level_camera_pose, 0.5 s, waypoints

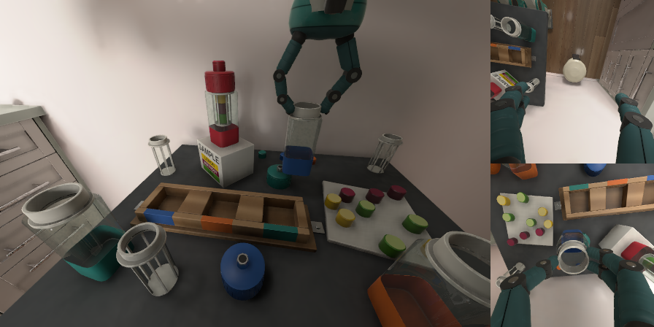R 105 65 283, 1 100 1, -98 1 20, 39, tips 0 -28 145, 12 28 146, -12 28 146. L -399 -61 268, 0 100 1, -100 0 5, 126, tips 0 75 145, 12 -74 147, -12 -74 147. Base. Head 4 33. Camera 255, 0 55 84, 100 0 0
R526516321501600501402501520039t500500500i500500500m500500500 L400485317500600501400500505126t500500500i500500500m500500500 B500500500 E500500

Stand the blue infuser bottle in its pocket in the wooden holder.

R479516307500600500401500517024t500523492i500481495m500481495
